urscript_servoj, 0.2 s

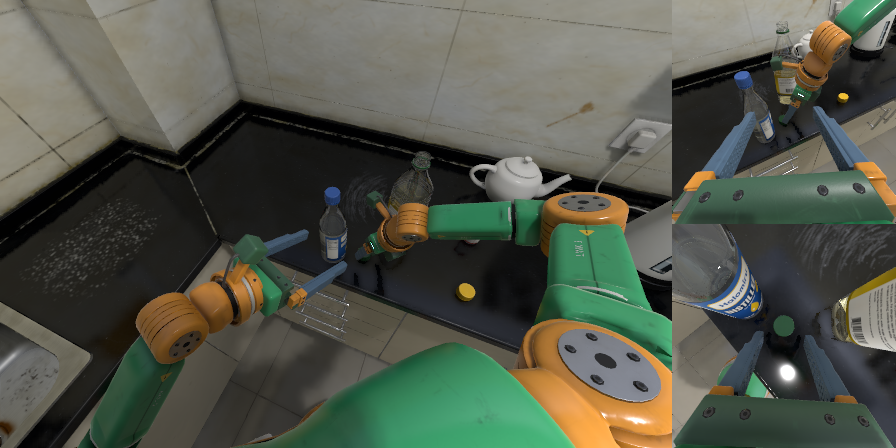R joints 67 64 -99 106 -129 50 57, 401 -243 858, 38 3 -93, 3 -100 -2, 57. L joints 23 19 -42 128 -138 63 -4, 345 -96 1033, 36 -83 -43, -92 -40 -1, 80. Torso joints 853. Camera 122 -31 1414, 56 -24 -80, -39 -92 0
servoj([1.1692, 1.1099, -1.7273, 1.8550, -2.2590, 0.8758, 0.9964]) # right
rq_move(74) # right
servoj([0.4016, 0.3328, -0.7394, 2.2402, -2.4087, 1.0958, -0.0745]) # left
rq_move(0) # left
set_torso([0.853])

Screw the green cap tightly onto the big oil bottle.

servoj([1.1716, 1.1062, -1.7259, 1.8465, -2.2518, 0.8749, 0.9898]) # right
